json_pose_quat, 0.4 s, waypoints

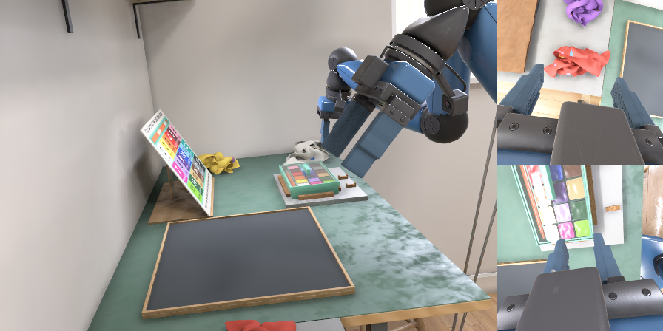R 200 -543 169, 8 -23 -97, -97 19 -12, 36. L 495 131 313, 63 -13 -77, -20 -98 0, 94. Camera 750 650 457, -24 -94 -25, -96 27 -10
{"right": {"position": [0.200, -0.543, 0.169], "rotation": [0.043, 0.624, -0.771, 0.116], "gripper": 0.036}, "left": {"position": [0.495, 0.131, 0.313], "rotation": [0.034, 0.935, -0.094, 0.340], "gripper": 0.094}}

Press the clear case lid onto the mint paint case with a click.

{"done": true}
